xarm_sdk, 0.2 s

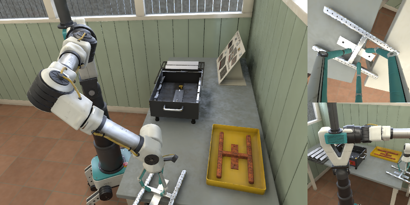R 186 -615 55, 0 0 -100, -66 -75 0, 50, tips 0 -32 200, 27 15 200, -27 16 199. Base. Camera 72 -1204 908, 19 80 -57, 95 -28 -9
arm.set_servo_cartesian([186.1, -614.9, 54.7, 179.9, 0.1, -41.4])
arm.set_gripper_position(243)
arm.move_thumb(0.0, -31.9, 199.9)
arm.move_index(27.1, 15.3, 199.6)
arm.move_middle(-27.0, 15.9, 199.2)
base.move(0.0, 0.0, 0.0)

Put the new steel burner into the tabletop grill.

arm.set_servo_cartesian([186.0, -615.2, 26.2, 179.9, -0.1, -41.3])
arm.set_gripper_position(245)
arm.move_thumb(0.0, -31.8, 199.9)
arm.move_index(27.4, 15.4, 199.7)
arm.move_middle(-26.5, 16.2, 198.8)
base.move(0.0, -0.2, 0.0)
